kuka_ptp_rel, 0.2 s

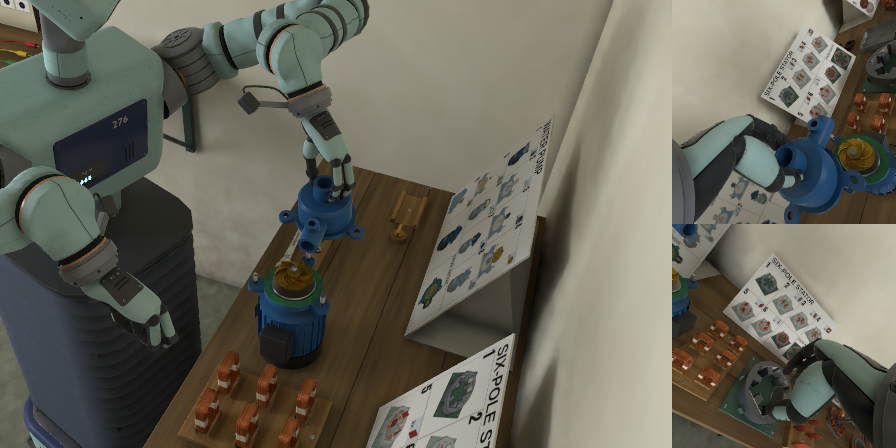R joints 97 88 -63 121 111 -90 79, 478 -238 265, 0 -1 -100, 99 14 -1, 11, tips 14 23 91, 14 56 91, 6 36 62. L joints 114 62 -69 109 116 -102 99, 496 97 312, 0 1 -100, -99 13 0, 27, tips 13 -18 104, 19 -58 105, 5 -58 105. Torso joints 229. Base. Camera 932 -545 938, -40 63 -67, 80 59 8

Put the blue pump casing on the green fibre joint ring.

R: PTP_REL {A1 0.07, A2 -0.10, A3 -0.03, A4 -0.01, A5 0.00, A6 -0.09, A7 0.11}
R: GRIP(11.1)
L: PTP_REL {A1 0.05, A2 -5.92, A3 -0.62, A4 -1.50, A5 -2.58, A6 1.45, A7 0.91}
L: GRIP(12.5)
